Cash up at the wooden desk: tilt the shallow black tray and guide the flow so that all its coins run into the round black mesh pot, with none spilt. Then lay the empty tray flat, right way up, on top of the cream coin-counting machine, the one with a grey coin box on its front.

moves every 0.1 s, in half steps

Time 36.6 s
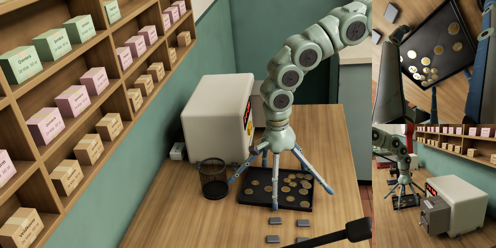C528 R540672457500600500534500594182t500399691i638455666m559581692r441581692l362455665e583565463

Rt500504500m498498500r502497500
Rt500506500m497496500r503496500
Rt500506500
Rt500501500m498497499r502497499
Rt500498501m498497500r502497500
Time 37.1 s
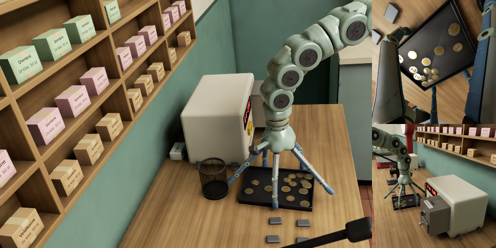C528 R540672457500600500534500594177t500404691i638455666m555576691r444576691l362455665e583565462

Rt500498500m497496500r503496500
Rt500499500m497496500r500500501
Rm497496500r499501500
Rt500507501i499500500m497496501r503495501
Rt500520504i495502505m491488504r511485503l504501503
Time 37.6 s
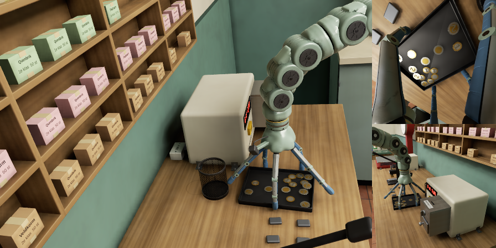C528 R540672457500600500534500594172t500404691i637455666m553573691r447574692l362455666e583565463

Rt500531505i491503508m484479505r517477504l508503507
Rt500535505i491503507m482475504r518476504l509503508
Rt500536504i491503507m482475503r518476503l509503507
Ri491503507l509503507
Ri491503507m483476503r517477503l509503507
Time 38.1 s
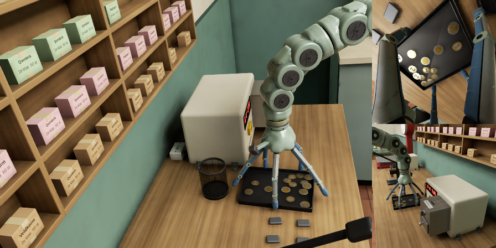C528 R540672457500600500534500594168t500404691i623460678m551571692r448571692l376460677e583565462

Ri490503506l510503506
Ri491503506m484476503l510503506
Ri491503505m484476503l507502504
Ri491503505m484476503l509503505
Ri495502502m484476503
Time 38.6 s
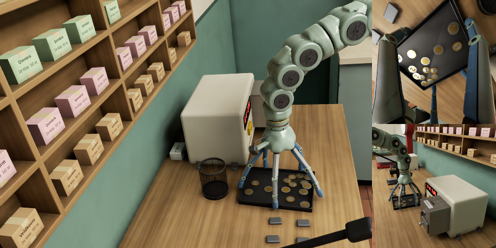C528 R540672457500600500534500594168t500405691i610464686m551571692r448571692l391464686e583565462

R500496500i495502502m484476503
R500492500i494502503m484476503l504501502
R500486500i492502504m485476503l504501501
R502482499m485476503
R504480499m485476503
